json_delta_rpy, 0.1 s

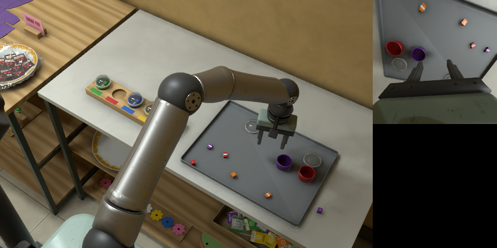R 625 -146 96, -1 0 -100, -33 94 1, 61. Base. Camera -213 -367 1181, 54 34 -77, 55 -84 1

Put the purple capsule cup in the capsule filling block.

{"arm": {"position": {"x": 1.5, "y": -14.5, "z": -9.2}, "rotation": {"roll": 0.0, "pitch": -0.2, "yaw": -0.5}}}
